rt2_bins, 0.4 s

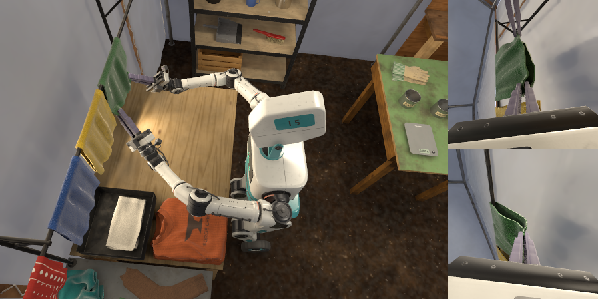R 675 -359 1234, 72 33 62, 66 -5 -75, 5. L 692 -162 1242, 56 -63 54, 67 -4 -74, 10. Base. Camera 327 543 2304, -6 -45 -89, -100 1 6

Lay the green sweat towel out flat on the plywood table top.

0 110 130 142 130 161 129 244 109 130 138 130 161 127 239 128 128 128
